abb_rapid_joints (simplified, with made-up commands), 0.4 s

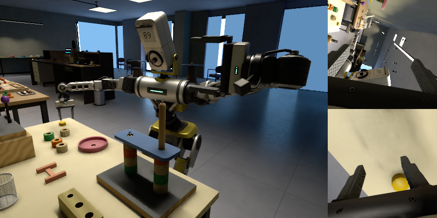R joints 107 114 -106 76 -93 90 -98, 175 -679 79, 2 6 -100, 87 -49 -1, 64. L joints -55 129 51 38 26 108 -161, 479 343 499, -1 -100 2, 14 2 99, 110. Torso joints 279. Base. Camera 972 534 533, -83 -47 -28, -50 87 2
T_ROB_R: MoveAbsJ [107.5,113.9,-105.8,75.8,-93.5,89.7,-97.6], v10, fine, tool0;
T_ROB_R: g_MoveTo 63.8;
T_ROB_L: MoveAbsJ [-54.8,128.7,51.0,38.4,25.7,108.3,-160.9], v10, fine, tool0;
T_ROB_L: g_MoveTo 110.0;
Set_torso [279.3];
Set_base [0.0,0.0,0.0];

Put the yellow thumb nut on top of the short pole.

T_ROB_R: MoveAbsJ [110.5,104.3,-115.2,49.9,-90.0,83.3,-112.2], v300, fine, tool0;
T_ROB_L: MoveAbsJ [-54.9,128.6,51.0,38.7,25.7,108.2,-161.1], v10, fine, tool0;
Set_torso [280.5];
